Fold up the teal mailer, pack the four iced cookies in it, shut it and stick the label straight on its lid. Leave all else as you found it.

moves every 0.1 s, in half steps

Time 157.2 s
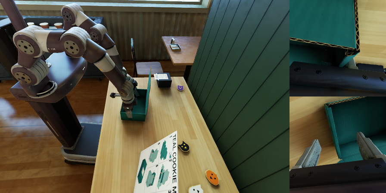C544 R484662394507597523503476597084e437553382 L492685454549587497505501600014e433574464

R502500502
R503500503
hold
hold
hold
L500500500500500500500
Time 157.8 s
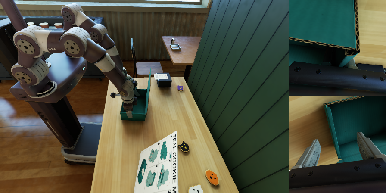C544 R484662394507597523503476597084e437553382 L492685454549587497505500600014e433574464

hold
hold
L498500500
hold
L498498500500500500500
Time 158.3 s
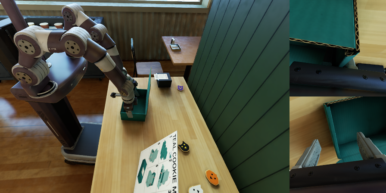C544 R485662394507597523503476597084e437552382 L492685454549587498505500600013e433573464

hold
hold
hold
hold
L496504501500500500510
L488520503500500502500
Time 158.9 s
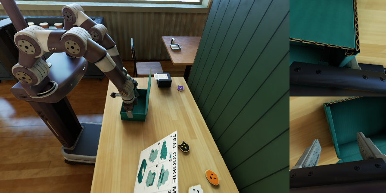C544 R485662394507597523503476597084e437552382 L492686454549587498505500600023e433573464

L485530505501500504500
R500500500 L485528505
hold
L489522504500500498491
hold
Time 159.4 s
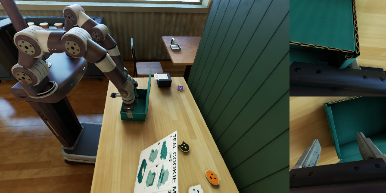C544 R485662394507597524503476597084e437553382 L491687454544590498505500600015e435573464

hold
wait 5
R497498503
hold
hold
hold
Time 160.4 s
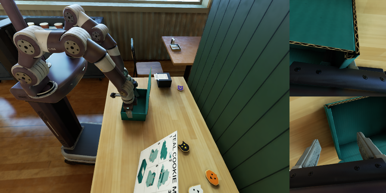C544 R484662394507597524503476597084e437552382 L491687455544590498505500600015e435573464

L492506502501502494494
L492496502
R498496502 L498492500
L500492498
L500502498
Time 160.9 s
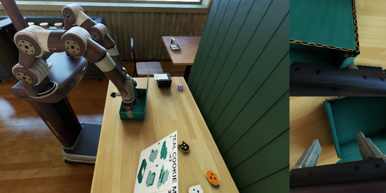C544 R485662395507597523503476597084e437552383 L490686455546589498505500600013e433573464

L500510500
L500518500
L498526500
L498526500
L498526500
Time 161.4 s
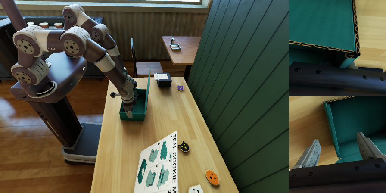C544 R484662394507597523503476597084e437552382 L490687455544590498505500600013e435573464

hold
L498526500
hold
hold
hold
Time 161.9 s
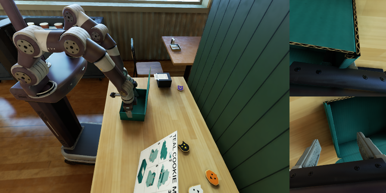C544 R484662394507597523503476597084e437552382 L490687455544590497505500600013e435573464

hold
R504500499
hold
hold
hold
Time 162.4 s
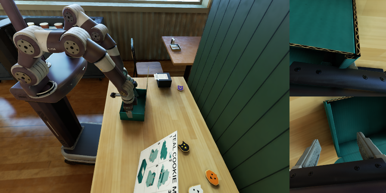C544 R484662394507597524503476597084e437553382 L490687455545590497506500600013e435573464

R500500502
L500500502500500500500
hold
hold
hold
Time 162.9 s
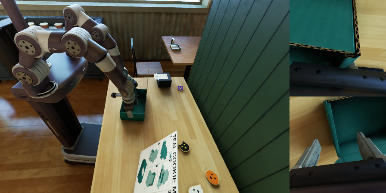C544 R485662394507597523503476597084e437553382 L491687455544590497506500600013e435573464

hold
R498500500
L498498500500500500500
hold
hold
